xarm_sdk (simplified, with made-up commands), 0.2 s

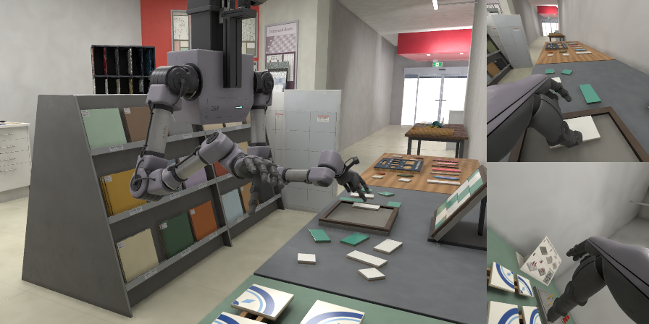R 546 -353 225, 57 -56 -61, 69 -8 72, 96, tips 15 -12 123, 26 105 124, 5 106 125, -16 106 122, -40 102 103. L 449 387 68, 52 27 -81, 38 -92 -6, 40, tips 14 -8 124, 24 -83 125, 5 -43 74, -11 -40 66, -27 -38 59. Base. Camera 1104 -1034 467, -66 73 -18, 74 67 1
right.set_servo_cartesian([546.4, -352.6, 224.6, 130.4, 19.6, 61.4])
right.set_gripper_position(850)
right.move_thumb(15.0, -12.0, 123.1)
right.move_index(25.9, 105.4, 124.4)
right.move_middle(5.0, 106.3, 125.3)
right.move_ring(-16.1, 106.2, 121.7)
right.move_little(-39.7, 102.0, 103.2)
left.set_servo_cartesian([448.9, 387.1, 67.7, -175.5, -35.5, 19.7])
left.set_gripper_position(355)
left.move_thumb(14.4, -8.2, 124.5)
left.move_index(23.8, -83.4, 125.4)
left.move_middle(5.0, -43.3, 73.7)
left.move_ring(-11.3, -40.3, 66.0)
left.move_little(-27.1, -37.8, 59.3)
base.move(0.0, 0.0, 0.0)

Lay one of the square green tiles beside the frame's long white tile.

right.set_servo_cartesian([546.3, -352.3, 224.5, 130.4, 19.7, 61.4])
left.set_servo_cartesian([439.4, 421.0, 74.1, -176.3, -35.3, 20.4])
left.set_gripper_position(357)
left.move_thumb(14.6, -8.0, 124.5)
left.move_index(23.6, -83.2, 125.4)
left.move_middle(5.0, -43.3, 73.8)
left.move_ring(-11.5, -40.5, 65.9)
left.move_little(-27.1, -37.8, 59.5)
base.move(0.0, 0.1, 0.0)
